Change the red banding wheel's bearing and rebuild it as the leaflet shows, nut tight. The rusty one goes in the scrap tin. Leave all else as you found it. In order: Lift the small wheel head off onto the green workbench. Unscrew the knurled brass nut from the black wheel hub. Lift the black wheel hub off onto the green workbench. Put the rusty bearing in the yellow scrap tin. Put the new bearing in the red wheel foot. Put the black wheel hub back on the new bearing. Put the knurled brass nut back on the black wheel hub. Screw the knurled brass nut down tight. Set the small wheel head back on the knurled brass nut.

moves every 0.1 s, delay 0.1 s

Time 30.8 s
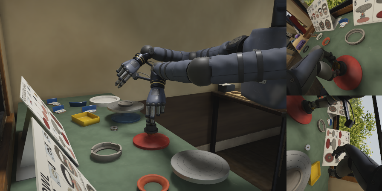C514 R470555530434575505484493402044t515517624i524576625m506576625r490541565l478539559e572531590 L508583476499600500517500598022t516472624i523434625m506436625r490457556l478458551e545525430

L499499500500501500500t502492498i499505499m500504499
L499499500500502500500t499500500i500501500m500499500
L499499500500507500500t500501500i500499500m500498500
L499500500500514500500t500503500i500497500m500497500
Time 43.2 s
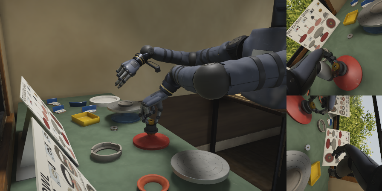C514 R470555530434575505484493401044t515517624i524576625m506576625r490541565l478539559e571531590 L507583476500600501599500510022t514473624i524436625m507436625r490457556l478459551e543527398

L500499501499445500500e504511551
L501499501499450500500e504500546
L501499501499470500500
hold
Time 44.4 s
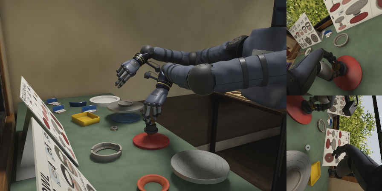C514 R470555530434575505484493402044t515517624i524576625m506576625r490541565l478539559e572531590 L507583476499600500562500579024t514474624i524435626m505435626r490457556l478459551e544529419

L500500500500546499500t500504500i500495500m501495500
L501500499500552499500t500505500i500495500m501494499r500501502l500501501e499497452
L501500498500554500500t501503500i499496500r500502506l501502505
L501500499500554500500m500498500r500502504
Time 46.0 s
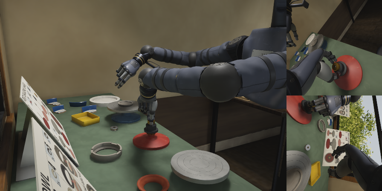C514 R470555530434575505484493402044t515517624i524576625m506576625r490541565l478539559e571531590 L507583476500600500492499400036t515479624i523428625m506427625r490460566l479461560e545526387

L500500500500552500500e492499557
L501500501500543500500
L501499501499523500500
hold
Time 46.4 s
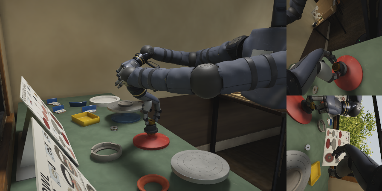C514 R470555530434575505484493402044t515517624i524576625m506576625r490541565l478539559e571531590 L507583477500600501430501428036t515479624i523428625m506427625r490460566l479461560e542528407

hold
hold
hold
Lt500497500i500504500m500504500
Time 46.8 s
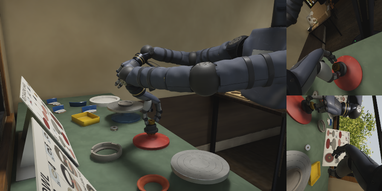C514 R470555530434575505484493402044t515517624i524576625m506576625r490541565l478539559e571531590 L507583476500600500426500433036t515479624i523428625m506427625r490460566l479461560e542527409

Lt500496500i500505500m500505500
Lt500496500i500505500m500505500
L499500499500499501500t500496500i500505500m500505500
L499500500500498500500i500505500m500505500
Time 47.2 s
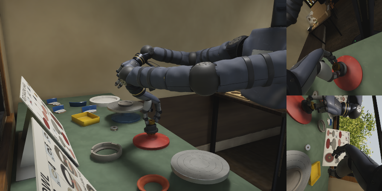C514 R470555530434575505484493402044t515517624i524576625m506576625r490541565l478539559e572531590 L507583476500600500426500433029t515476624i523432625m506432625r490460566l479461560e542527409

L500500500500495500500t500502500i500506500m500505500
L500500500501486500500t500497499i500502499m500502499
L500500499501475500500t501489498i499504498m500503498r500500498l500500498
L500500498500462500500t502482495i499506497m500505497r500500497e503499457
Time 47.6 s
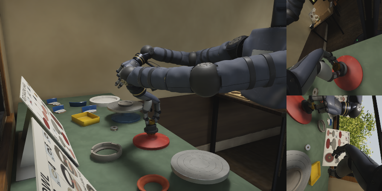C514 R470555530434575505484493402044t515517624i524576625m506576625r490541565l478539559e572531590 L507583477500600500433500425025t515476624i524436626m506436626r490460566l479461560e543528405

L500500499500453500500t502483496i499508498l501500497
L500499500501454501500t503484496i499509498m499507498r500500497e506485458
L501499500501458501500m499508497r500500497l501500497
L501500500500461500500e502474482
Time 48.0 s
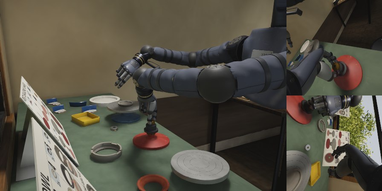C514 R470555530434575505484493401044t515517624i524576625m506576625r490541565l478539559e571531590 L507583476499600499489499401022t514472624i524435625m506436625r490460563l479461557e544525388

L500500501501464500500r500500497l500500498
Re500500500 L501500500501467500500l500500498e500480495
Re500501500 L502500500501467499500e501500497
L501500501500463499500t504484496m500506498r500499498l500499498e502525499
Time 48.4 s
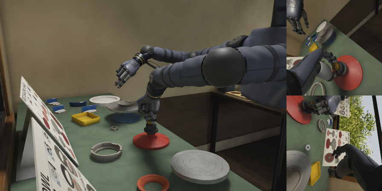C514 R470555530434575505484493402044t515517624i524576625m506576625r490541565l478539559e572531590 L507583476499600500542500409021t514473624i524436625m506436625r490460560l479461554e545515382

L501500501500458500500e502537505
L501500501500453501500
L500500501500448500500i498509497r499499499l500499499
L500500501500446500500
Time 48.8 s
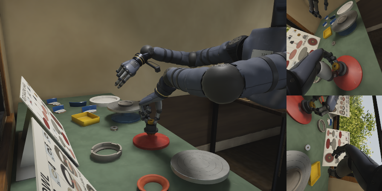C514 R470555530434575505484493401044t515517624i524576625m506576625r490541565l478539559e571531590 L507583476500600500586500449021t514472624i524436625m506436625r490459558l479460552e546526384

L500500501499445500500e493507548
L500500501499445500500t505484495r500499499l500499499e494501553
L500499501499445500500
L500500501499445499500e502505553
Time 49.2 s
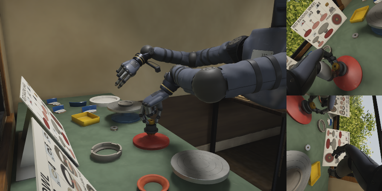C514 R470555530434575505484493401044t515517624i524576625m506576625r490541565l478539559e571531590 L507583476499600501597500526022t514473624i524436625m506436625r490459557l478459551e543530402

L500500501499446499500e503495551
L500499501499458500500e503490539
L500499501499478500500
L500499501
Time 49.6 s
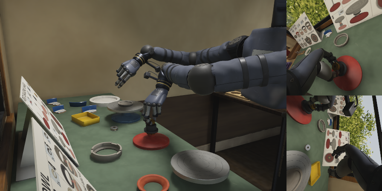C514 R470555530434575505484493402044t515517624i524576625m506576625r490541565l478539559e571531590 L507583476499600500555500584021t513473624i524436625m506436625r490458556l478458551e544529421

hold
Lt506484496r500499499
L500499501500501499500t503492499i499505499m500504499r500499500
L500499501500502499500t499500500i500501500m500501500r500501500
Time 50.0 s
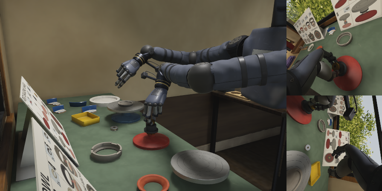C514 R470555530434575505484493402044t515517624i524576625m506576625r490541565l478539559e572531590 L507583476499600500550501587022t514473624i524436625m506436625r490458556l478458551e544529422

L500500501500507499500t500502500i500499500m500499500r500501500
L500500501499514499500t500503500i500497500m500497500
L500500501499525499500t501503500i500496500m500496500e496492481
L500500500500540499500t501504500i500494500m500494500r500501502l500501501
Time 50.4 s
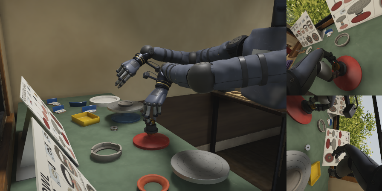C514 R470555530434575505484493402044t515517624i524576625m506576625r490541565l478539559e572531590 L507583476499600500559501581026t513475624i524434625m506434626r490458556l478458551e544528420

L501500499500549499500t501503500m501495499r500501504l501503503e497498455
L501500498500552500500r500501507l500501504
L501500499500552500500m501499500l500501503
L500500499500552500500t501500500r500500504l500501506e504491454
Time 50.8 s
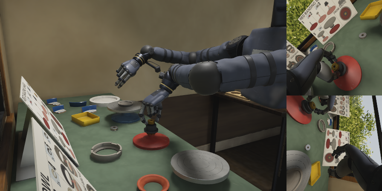C514 R470555530434575505484493402044t515517624i524576625m506576625r490541565l478539559e572531590 L507583477500600500596500527035t514478624i524428625m506428625r490460560l478460553e542526403

L500500500500552500500r500500502
L500500499500553499500r500500502e507489463
L500500499500549499500r500500502
L499499499501542500500
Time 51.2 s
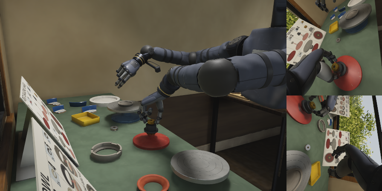C514 R470555530434575505484493402044t515517624i524576625m506576625r490541565l478539559e572531590 L507583477500600499587499451035t515478624i524428626m507428625r490460564l478461559e544522386

L500500499501537500500r500500501
L499499499501535500500
L498499500500535499500
L499500500500535499500
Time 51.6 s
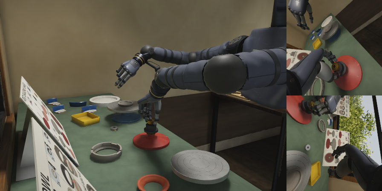C514 R470555530434575505484493402044t515517624i524576625m506576625r490541565l478539559e572531590 L507583476499600500545500411035t515478624i524428626m507428625r490460566l478461559e546520381

L500500501500538500500e500528514
L500500500500542500500e500536524
L500501500500546500500
L500501500500550500500
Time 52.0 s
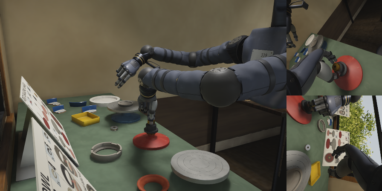C514 R470555530434575505484493402044t515517624i524576625m506576625r490541565l478539559e572531590 L507582476500600499491499400035t515478624i524428626m507428625r490460566l478461559e545530387

L500500501500544500500
L501500501500525500500
hold
hold
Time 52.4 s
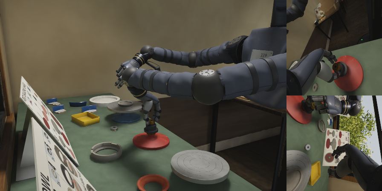C514 R470555530434575505484493402044t515517624i524576625m506576625r490541565l478539559e571531590 L507583477500600501438501422035t515478624i524428626m507428625r490460566l478461559e543532404

hold
hold
Lt500499501i500503500m500503500
L499500500499499500500t500496501i500506500m500505500
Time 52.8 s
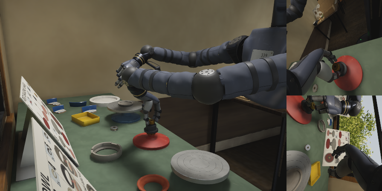C514 R470555530434575505484493402044t515517624i524576625m506576625r490541565l478539559e571531590 L507583476500600500437500422035t515478624i524428626m507428625r490460566l478461559e543532404

Lt500496500m500505500
Lt500494500i500506500m500505500
L501500500500498500500t500494500i500506500m500505500
L501500500500495500500t500500499i500501500m500505500
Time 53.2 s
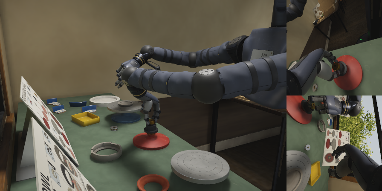C514 R470555530434575505484493402044t515517624i524576625m506576625r490541565l478539559e571531590 L507583476500600500438500422026t515475625i524434626m507433625r490460566l478461559e543532404

L500500500500487500500m500506500
L500500499500476500500t501491498i499505499m499503499
L500500499500464501500t502484497i499508498m499504498r500500497l501499498e505500462
L500500499501456501500t502479495i498511497m499506496l501499497
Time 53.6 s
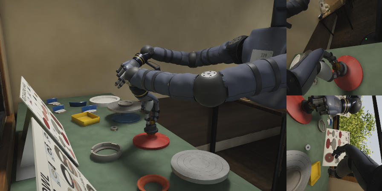C514 R470555530434575505484493402044t515517624i524576625m506576625r490541565l478539559e572531590 L507583477500600499455499411024t515475624i524435626m507437626r490460566l478461559e544533398

L500499499501455500500m500507496r500500497
L501499500501458500500m500508497r500500497l501500498
L501500501501460500500t504482495r500500497l500500498e504493482
L501500501501460500500i498511497m500508497l500500498e505506489
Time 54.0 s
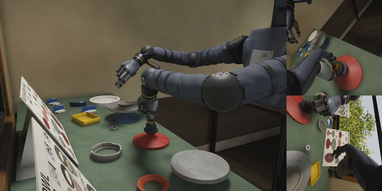C514 R470555530434575505484493402044t515517624i524576625m506576625r490541565l478539559e571531590 L507583476500600499517499401022t513472624i524435626m506436625r490460562l479460556e547530383

L501499500500459500500r500500497l500500498
L500500501500456500500
L500500501500454500500r500499497l500499498
L501499501500451500500
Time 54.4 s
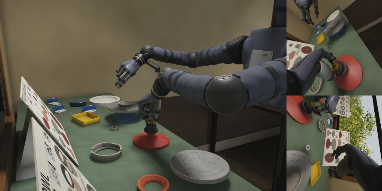C514 R470555530434575505484493401044t515517624i524576625m506576625r490541565l478539559e571531590 L507583476500600500570500429021t514473624i524436626m506436625r490460559l479460554e548532382

L500500501500448500500
L500500501499446500500t505482495r499499499l500499498
L500499501499446500500
L500500502499446500500e495496552
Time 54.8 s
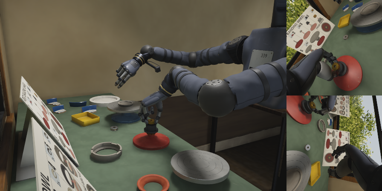C514 R470555530434575505484493401044t515517624i524576625m506576625r490541565l478539559e571531590 L507583476500600501600500496021t513473624i524436626m506436625r490459557l478459552e546537395

L501500502499446500500r500498499e493477551
L500499501499454500500e494472544
L500499501499474500500
hold
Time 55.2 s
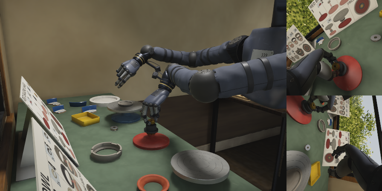C514 R470555530434575505484493402044t515517624i524576625m506576625r490541565l478539559e571531590 L507583476499600501576500565021t513473624i524436626m506436625r490457556l478459551e544532414

hold
hold
L500500501499501499500t504489498i499507498m500505498
L500500502499503499500t500498500i500501500m500501500
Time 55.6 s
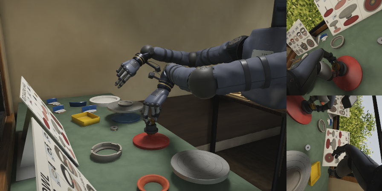C514 R470555530434575505484493401044t515517624i524576625m506576625r490541565l478539559e571531590 L507583476499600500571500570022t513473624i524436626m506436625r490457556l478459551e544531416

L500499501499510499500t500501500i500499500m500499500
L500500501500519499500t500502500i500497500m500497500
L500500501500533499500t500503500i500496500m500497500e497490471
L500500500499545500500t500506500i500492500m500494500r500501501l500501501
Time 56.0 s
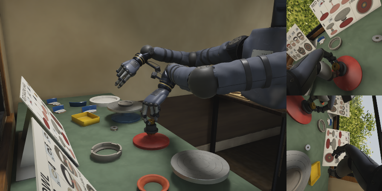C514 R470555530434575505484493402044t515517624i524576625m506576625r490541565l478539559e571531590 L507583476499600500581501559025t513475625i524434626m506434626r490457556l478459551e543530412

L501500499499551500500t501505499m500494499r500500503e500486454
L501500499500553499500t502503499i499496499m500496499r500501505l500501504
L500499499500553499500t502500500r500503505l501501504e506491455
L500500499500552499500i500501499r500502506l501501506
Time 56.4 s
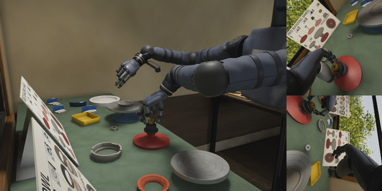C514 R470555530434575505484493402044t515517624i524576625m506576625r490541565l478539559e572531590 L507583477500600499600500491037t514480624i524427626m506427625r490457559l478460552e543525395

L500500499500547500500e506489471
L500500499501543500500r500499503l500501504e503482483
L499499499501539499500r500500502l500500502
L498499499501536499500
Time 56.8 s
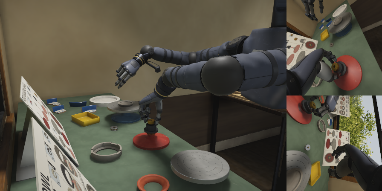C514 R470555530434575505484493402044t515517624i524576625m506576625r490541565l478539559e572531590 L508583477499600499569500428036t515479624i524428625m506427625r490459564l479461558e545519383

L499500500500534500500
L499500500500534500500
L500500500500537499500e498516512
L500500500500539499500
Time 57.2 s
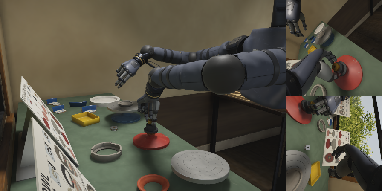C514 R470555530434575505484493402044t515517624i524576625m506576625r490541565l478539559e571531590 L507583476499600499524499403036t515479624i524428625m506427625r490460566l478461559e545521383

L500499500500543500500
L500500500500548500500
L500500501500551500500e493503553
L500500501500552500500
